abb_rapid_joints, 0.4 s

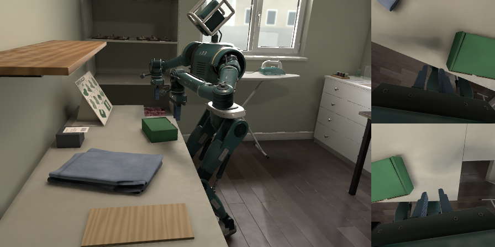R joints 52 55 -58 137 75 -104 74, 306 -197 163, 0 1 -100, 0 -100 -1, 28. L joints 61 58 -69 136 77 -99 75, 307 200 160, 0 0 -100, 0 -100 0, 28. Torso joints 377. Base. Camera 759 1478 600, -34 -88 -33, -94 35 4
T_ROB_R: MoveAbsJ [51.9,55.2,-58.3,136.9,75.0,-103.8,73.8], vmax, fine, tool0;
T_ROB_R: g_MoveTo 27.6;
T_ROB_L: MoveAbsJ [60.6,57.7,-68.5,136.5,76.8,-98.5,74.8], vmax, fine, tool0;
T_ROB_L: g_MoveTo 28.0;
Set_torso [376.9];
Set_base [0.0,0.0,0.0];

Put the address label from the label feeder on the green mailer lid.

T_ROB_R: MoveAbsJ [51.9,55.2,-58.3,136.9,75.0,-103.8,73.7], vmax, fine, tool0;
T_ROB_L: MoveAbsJ [63.7,50.0,-71.5,130.9,69.3,-100.2,61.7], vmax, fine, tool0;
Set_base [0.4,0.0,0.0];
